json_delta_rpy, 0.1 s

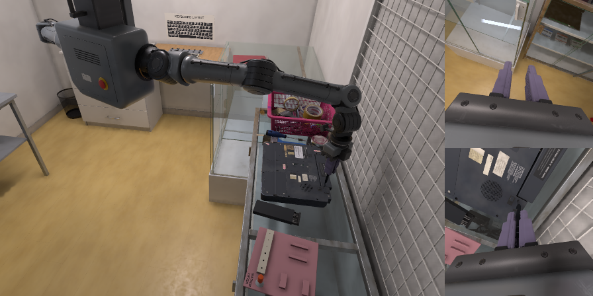R 207 -852 1081, 0 0 -100, 89 -46 0, 9. L 477 258 1164, 43 -61 -67, -82 -57 0, 26. Base. Camera -663 -917 1758, 68 42 -60, 53 -84 2

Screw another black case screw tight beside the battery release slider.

{"right": {"position": {"x": 0.0, "y": 0.0, "z": 2.0}, "rotation": {"roll": -0.1, "pitch": 0.0, "yaw": 1.6}, "grip": 0.00}}
